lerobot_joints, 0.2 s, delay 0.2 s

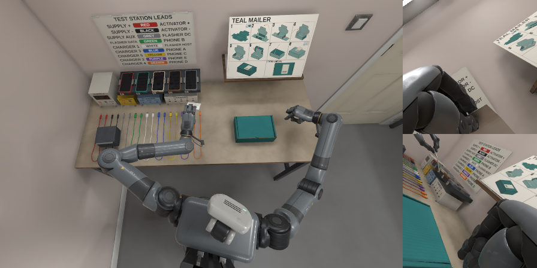R joints 48 44 0 66 99 -87 -59, 682 -280 981, 19 44 -88, 30 83 47, 0, tips 23 43 81, 23 47 124, 6 44 75, -13 40 67. L joints 66 92 -76 141 157 77 -69, 588 241 1040, 92 11 -38, -38 -4 -93, 0, tips 17 -45 122, 24 -56 124, 6 -58 124, -13 -54 120. Torso joints 569. Base. Camera 67 38 1940, 39 13 -91, 23 -97 -3
{"right_j1.pos": 47.7, "right_j2.pos": 44.1, "right_j3.pos": -0.5, "right_j4.pos": 65.9, "right_j5.pos": 99.1, "right_j6.pos": -86.6, "right_j7.pos": -59.1, "right_grip.pos": 0, "right_thumb_x.pos": 23.2, "right_thumb_y.pos": 43.0, "right_thumb_z.pos": 80.8, "right_index_x.pos": 23.4, "right_index_y.pos": 46.6, "right_index_z.pos": 123.6, "right_middle_x.pos": 5.6, "right_middle_y.pos": 44.0, "right_middle_z.pos": 75.3, "right_ring_x.pos": -13.1, "right_ring_y.pos": 40.0, "right_ring_z.pos": 66.7, "left_j1.pos": 66.1, "left_j2.pos": 91.7, "left_j3.pos": -75.6, "left_j4.pos": 140.5, "left_j5.pos": 156.7, "left_j6.pos": 76.5, "left_j7.pos": -69.1, "left_grip.pos": 0, "left_thumb_x.pos": 16.5, "left_thumb_y.pos": -45.0, "left_thumb_z.pos": 122.1, "left_index_x.pos": 24.3, "left_index_y.pos": -56.3, "left_index_z.pos": 124.2, "left_middle_x.pos": 5.6, "left_middle_y.pos": -57.7, "left_middle_z.pos": 123.9, "left_ring_x.pos": -13.2, "left_ring_y.pos": -54.2, "left_ring_z.pos": 120.1, "t1.pos": 569.3, "forward.pos": 0.0, "left.pos": 0.0, "turn_left.pos": 0.0}

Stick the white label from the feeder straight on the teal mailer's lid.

{"right_j1.pos": 48.1, "right_j2.pos": 44.3, "right_j3.pos": -0.4, "right_j4.pos": 65.8, "right_j5.pos": 99.2, "right_j6.pos": -86.9, "right_j7.pos": -58.8, "right_grip.pos": 0, "right_thumb_x.pos": 23.2, "right_thumb_y.pos": 43.9, "right_thumb_z.pos": 79.9, "right_index_x.pos": 23.4, "right_index_y.pos": 47.6, "right_index_z.pos": 123.6, "right_middle_x.pos": 5.6, "right_middle_y.pos": 44.2, "right_middle_z.pos": 75.7, "right_ring_x.pos": -13.1, "right_ring_y.pos": 39.9, "right_ring_z.pos": 67.2, "left_j1.pos": 69.4, "left_j2.pos": 70.3, "left_j3.pos": -75.1, "left_j4.pos": 135.1, "left_j5.pos": 157.0, "left_j6.pos": 89.4, "left_j7.pos": -80.2, "left_grip.pos": 0, "left_thumb_x.pos": 18.6, "left_thumb_y.pos": -58.3, "left_thumb_z.pos": 116.8, "left_index_x.pos": 23.4, "left_index_y.pos": -46.9, "left_index_z.pos": 120.7, "left_middle_x.pos": 5.6, "left_middle_y.pos": -51.9, "left_middle_z.pos": 121.2, "left_ring_x.pos": -13.3, "left_ring_y.pos": -54.5, "left_ring_z.pos": 120.1, "t1.pos": 564.4, "forward.pos": 0.0, "left.pos": 0.0, "turn_left.pos": 0.0}
